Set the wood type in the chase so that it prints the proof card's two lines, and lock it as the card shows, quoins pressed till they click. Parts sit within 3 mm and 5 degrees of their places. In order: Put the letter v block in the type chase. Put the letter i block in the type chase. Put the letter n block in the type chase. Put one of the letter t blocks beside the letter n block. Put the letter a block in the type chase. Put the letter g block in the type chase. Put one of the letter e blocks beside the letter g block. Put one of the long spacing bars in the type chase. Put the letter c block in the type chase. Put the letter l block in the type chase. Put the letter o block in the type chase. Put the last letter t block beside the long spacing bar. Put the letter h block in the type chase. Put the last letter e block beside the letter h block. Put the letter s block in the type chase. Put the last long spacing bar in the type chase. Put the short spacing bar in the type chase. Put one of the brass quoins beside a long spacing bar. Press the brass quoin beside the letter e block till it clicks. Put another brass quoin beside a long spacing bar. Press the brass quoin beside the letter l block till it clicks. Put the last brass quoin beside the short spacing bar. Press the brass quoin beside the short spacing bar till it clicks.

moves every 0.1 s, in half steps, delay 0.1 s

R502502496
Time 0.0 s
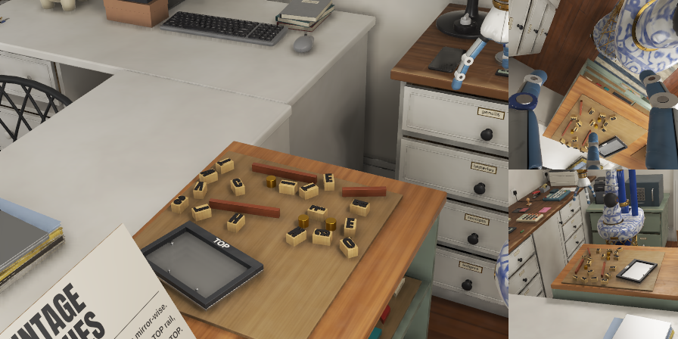C533 R610674582500600500457500410142t500418647i571541647m429541647e665614518

B503503499
B510511496
B520522492
B528531489
B534537487
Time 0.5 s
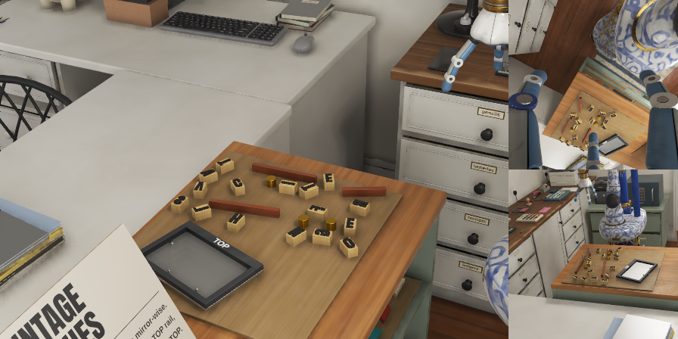C533 R600674579499600500455500411142t500418647i571541647m429541647e654614513

B538541486
B539543485
B537541486
B533535488
B525530492
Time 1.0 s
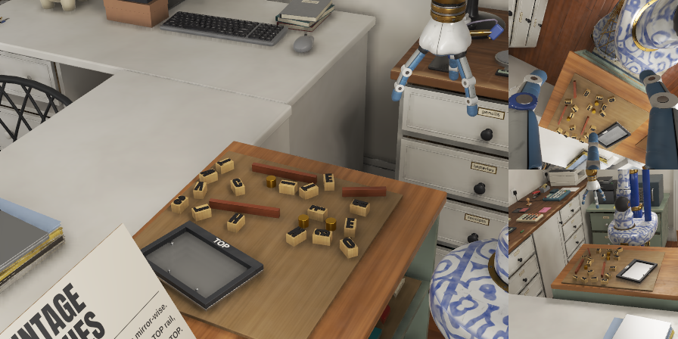C533 R576673568499600501450501413142t500418647i571541647m429541647e625614504

B517520494
hold
hold
hold
hold
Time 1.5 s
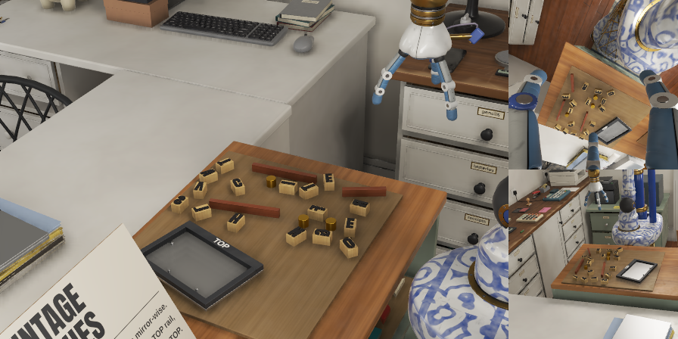C533 R571674570499600500449500414142t500418647i571541647m429541647e617614503

hold
hold
hold
hold
R497482492498490504500
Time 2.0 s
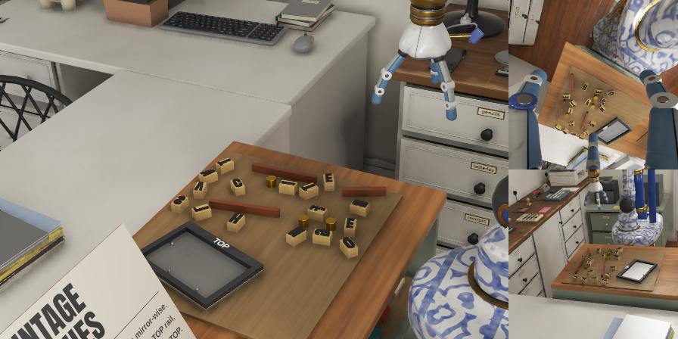C533 R570674569499600500449500414142t500418647i571541647m429541647e617614503

R494460484498480510500
R494438475497468516500
R492424470495460520500
R491432472497464516500
R494452480498476513500
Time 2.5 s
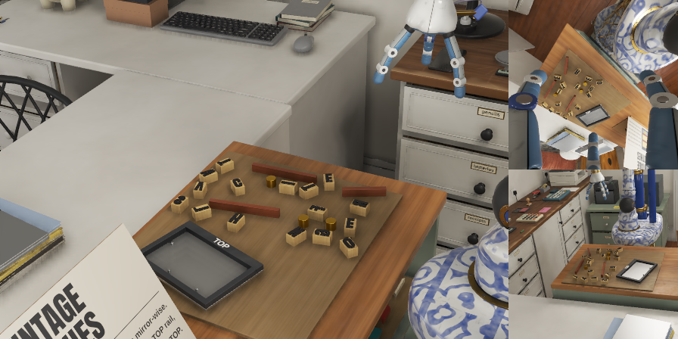C533 R568657563487599496477493403142t500418647i571541647m429541647e622615501

R496476489498488508500
R499494497
hold
hold
hold
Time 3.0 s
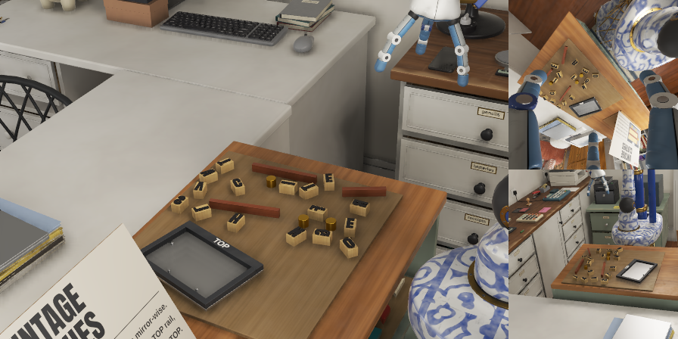C533 R568653561483598494482491402142t500418647i571541647m429541647e623615501

hold
R500504500
hold
R500504500
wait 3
Rt500500499i496498500m503498500
Rt500517505i483490505m517490505
Rt500518506i483490505m517490505
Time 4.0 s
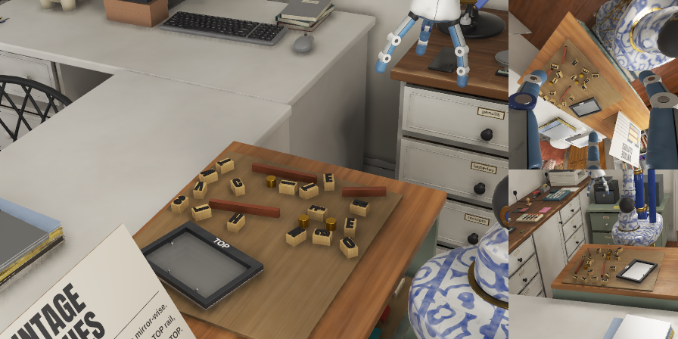C533 R568654561483598494482491402136t500422648i565538648m434538648e623615501

Rt500517505i483490504m517490504
Rt500509501i483490502m517490502
Rt500505500i483490501m517490501
Rt500505500i483490500m517490500
Rt500507499i483490498m517490498
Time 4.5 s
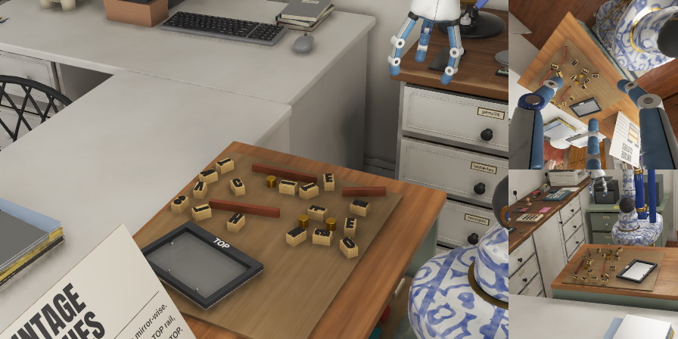C533 R568654561483598494482491402078t500442652i536520652m464521652e623615501

Rt500508499i483490497m517490497
Rt500509498i485491497m515491497
Rt500510497i487492497m513493497
Rt500510497i488493497m512493497
R496504503500502500500t500509497i491495498m509495498
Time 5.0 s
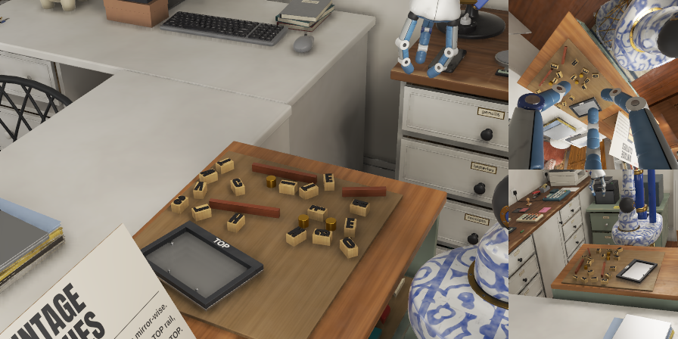C533 R568654561483598494482491402037t500456649i516509648m484509648e623615501

R480518508497524496500t500506498i494497498m506497498
R459534516496552494500
R435550525496580494500
R422562529495600496500
R418568534495610496500
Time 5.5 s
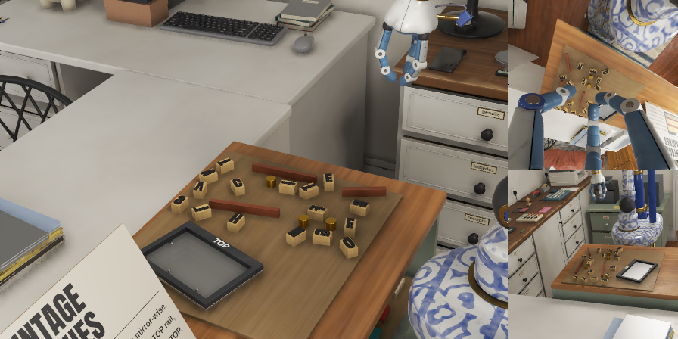C533 R555664566486599499431490428025t500462647i510506646m490506646e614613506

R416568533496612498500
R416568533497610501500
R417568531499610502500
R416568533500610504500
R416566533503610508500
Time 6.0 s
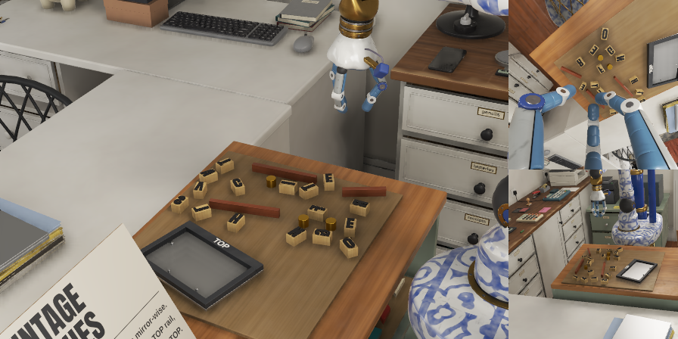C533 R529684577492599508407490535025t500462647i510506646m490506646e598613519

R414568532505612509500
R414568532504610511500
R414568532505610513500
R416568533506610516500
R414568532508610517500
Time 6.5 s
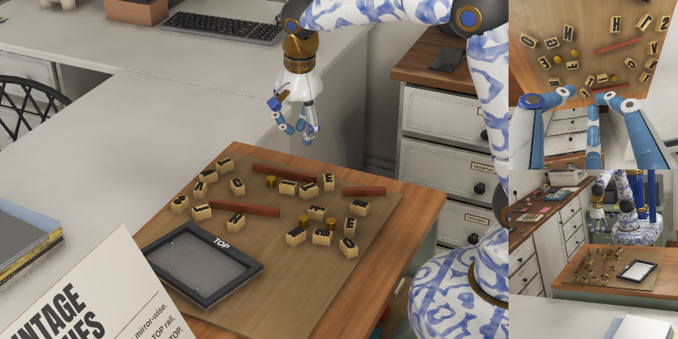C533 R508700585496599516476483596025t500462647i510506646m490506646e577620533

R414568532509610518500
R416568533510610520500
R416568533511608523500
R416568533512608526500
R414568532514608527500
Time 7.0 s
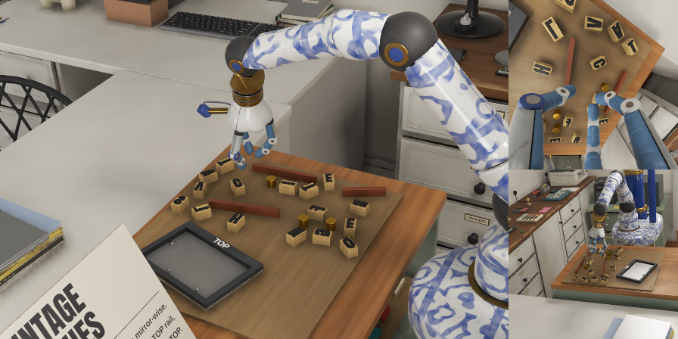C533 R485718594501597525573483566025t500462647i510506646m490506646e551637537

R413568534515606529500
R417566531515602529500
R431556525514584527500
R449544518512562521500
R473522511507534512500
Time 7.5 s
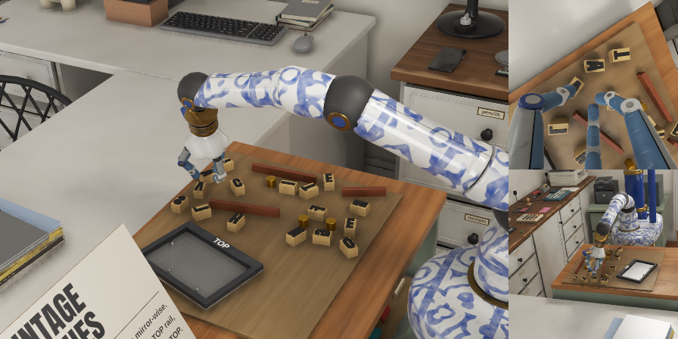C533 R465734602504594533599502483025t500462647i510506646m490506646e532665540

R489508504
hold
hold
R496514498500500500500
R493526497500502500500
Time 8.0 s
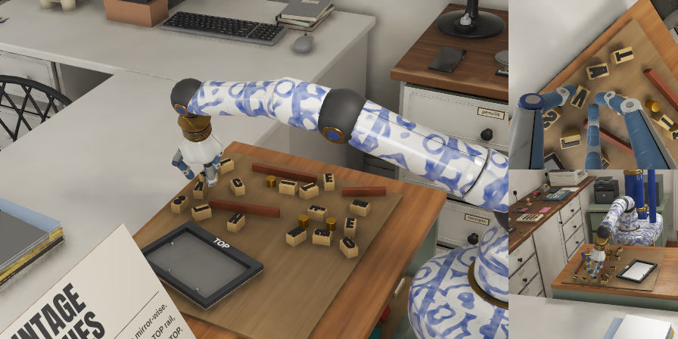C533 R464735602504594534598503482025t500462647i510506646m490506646e531668541

R495530497
R498528499
R500522500
R497514501
hold
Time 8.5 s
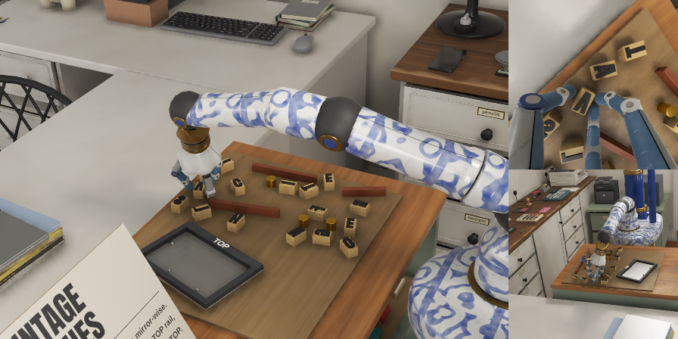C533 R463741602504594534598503481025t500462647i510506646m490506646e530672541

R498504499
hold
hold
Rt500509500
hold
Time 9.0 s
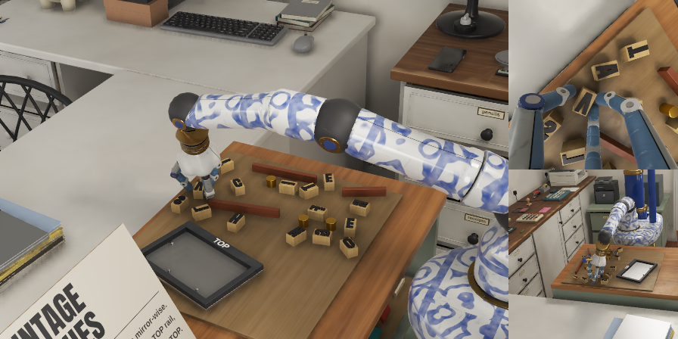C533 R463741602504594534598503481024t500464647i510506646m490506646e530672541

hold
Rt500503500
Rt500504499m500499500
Rt500505499
Rt500506498i501499501m500498501
Rt500506498i501498501m501497501
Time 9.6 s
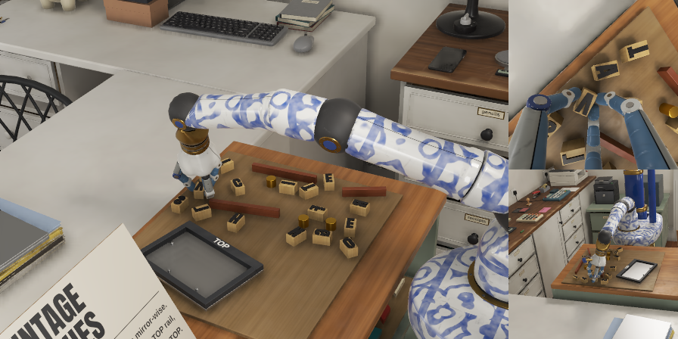C533 R463741602504594534598503481019t500472647i510507647m490507647e530672541

Rt500506497i501497500m501496500
Ri500496500m501495499
Rt500505498i500495499m501495498
Ri499494498m501494497
R500500500
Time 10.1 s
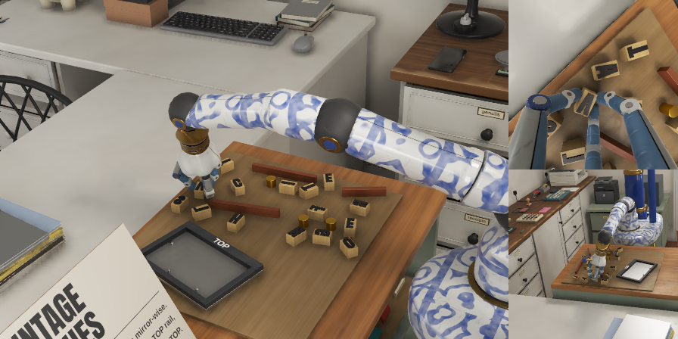C533 R463741602504594534598503481019t500472646i511506647m490506647e530672541

R500490500
R502478501
R502466501
R499460497498496499500
R502466481494480495500
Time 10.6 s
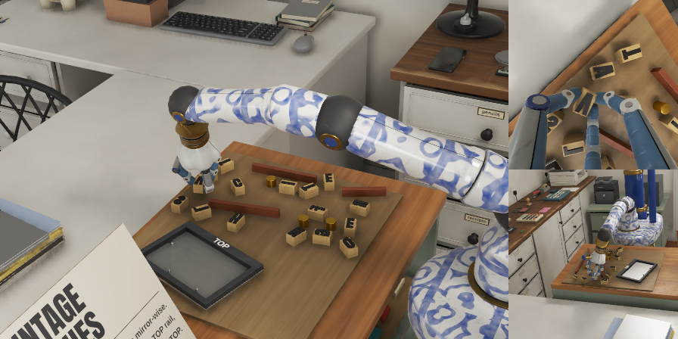C533 R463735602504594534598503481018t500471646i510505647m490505647e531670541

R506480463488460492500
R510490443483438490500e527432489
R513498426480418486500
R513500417479408488500
R513500417477406492500
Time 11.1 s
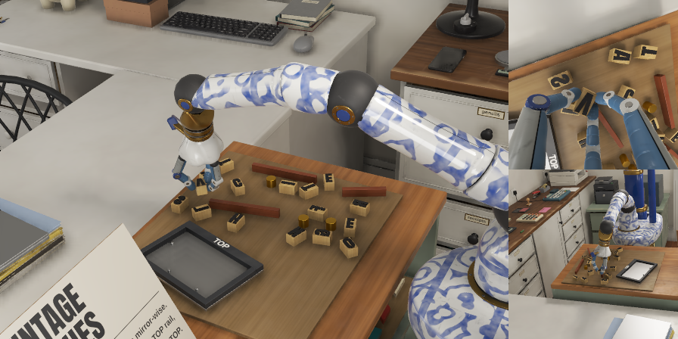C533 R465731587497598522593494536018t500471646i510505647m490505646e538653537

R514502418479404497500
R513502420482406500500
R513500417485406504500
R513502417485404508500
R512502419488406512500
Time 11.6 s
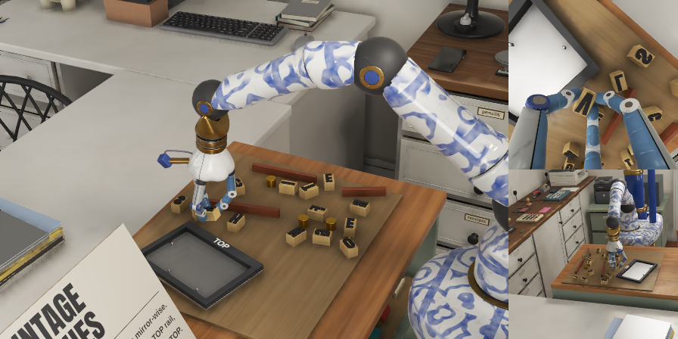C533 R468731563488599500528503596018t500471646i510505647m490505646e549641539

R512502419488406516500
R512502419490406522500
R512502424493410523500e533486533
R510506436494428522500e525496532
R505510456494450517500
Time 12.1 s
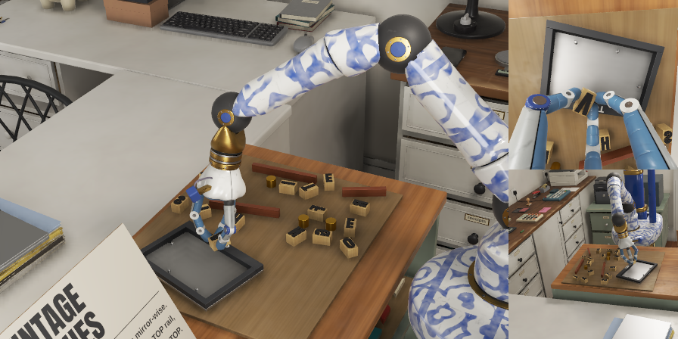C533 R472731541479596480443505582018t500471646i510505647m490505646e557636545

R502508477496474509500
hold
hold
hold
R501518498500502500500
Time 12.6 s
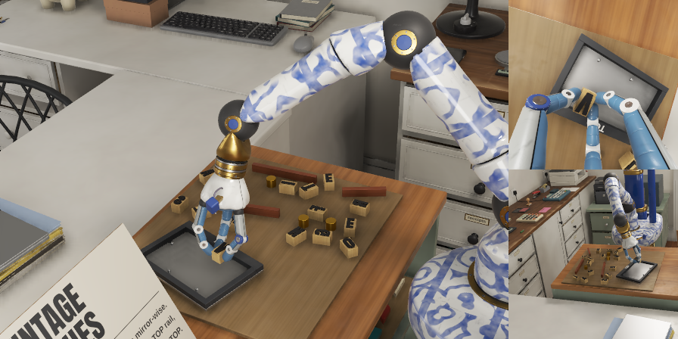C533 R472732536478594474430503571018t500471646i510505647m490505646e558637547

R503530495500504500500
R502534496
R503530499
R502522501
R500512500
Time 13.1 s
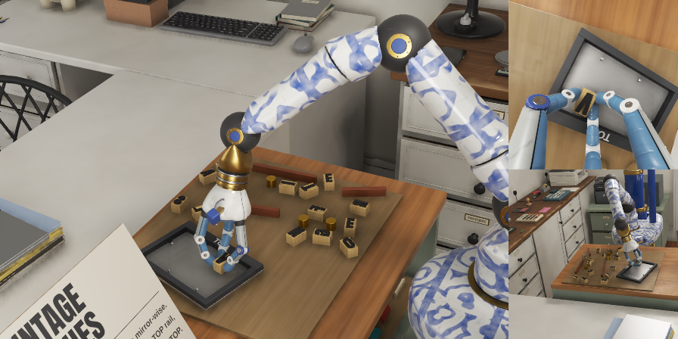C533 R473739536478594474431503572018t500471646i510505647m490505646e556639548

R500506500
hold
hold
Rt500491500i500502500m500502501
Rt500486500i500503500m499503501
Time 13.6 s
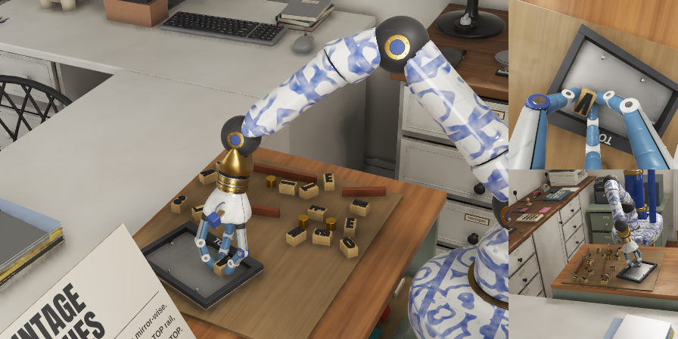C533 R473740536477594474431503572021t500467646i510505647m490505646e556639548

Rt500483499i500504500
Rt500496500i500501500m498503502
Rt500506500i500499500
Rt500509501m497502502
Rt500506500m496502502
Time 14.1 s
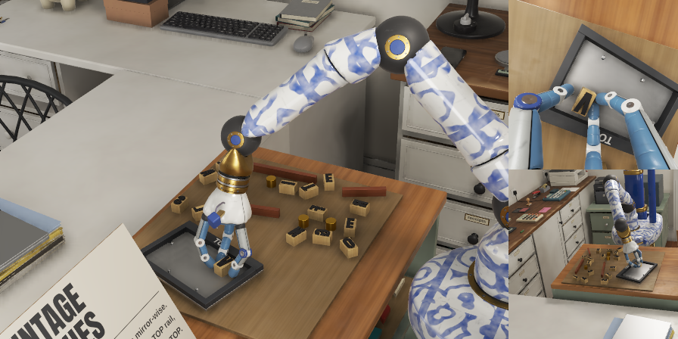C533 R473740536478594474431503572024t500463647i510507647m491506647e556639548

Rt500503500m495502502
Rm495501502
Rm494501501
Rm494501501
Rm494501501
R500504500500500496500
R493500501500496471500m496501502
R488494503501490447500m497501503
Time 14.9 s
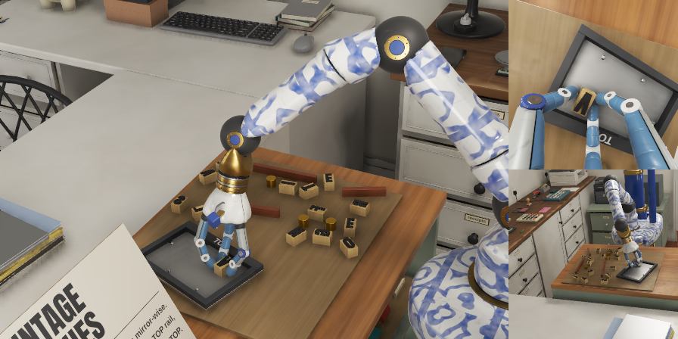C533 R473739536482595474431506572024t500465646i510506647m488506646e552642547

R489494499501490441500t500499500m501500501
R500494496503492446500m504499499
R526496488502494468500t500498500m504499498
R545500484502498487500
R542500487t500498500
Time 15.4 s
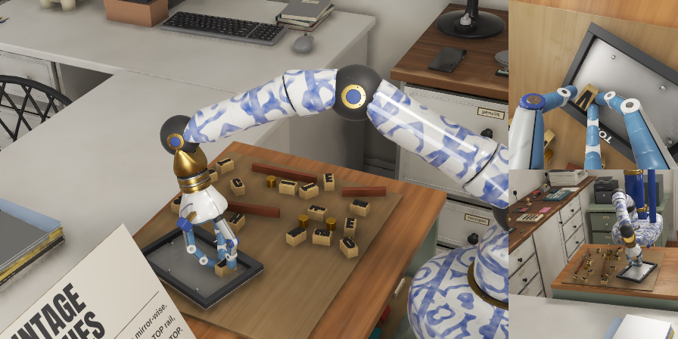C533 R476738534523594476434534567024t500464646i510506647m489506647e539654542

R522502491
R508502497
hold
R497498501i500498500m501499500
R495496502i500497500m501498500
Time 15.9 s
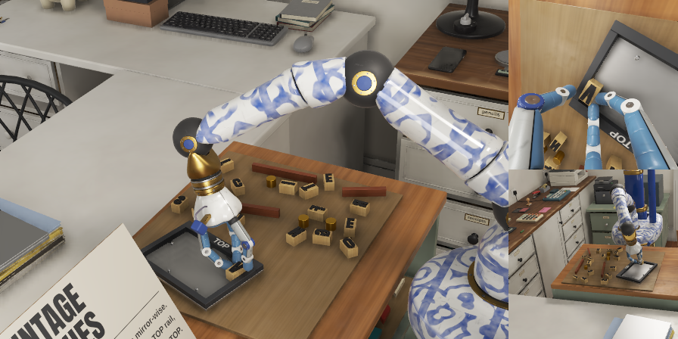C533 R480737533523594476434534567025t500462646i510507647m490507647e541651542

R496498503i500499500m500499500
R499502502
Ri500501500
hold
R500500500502500501500
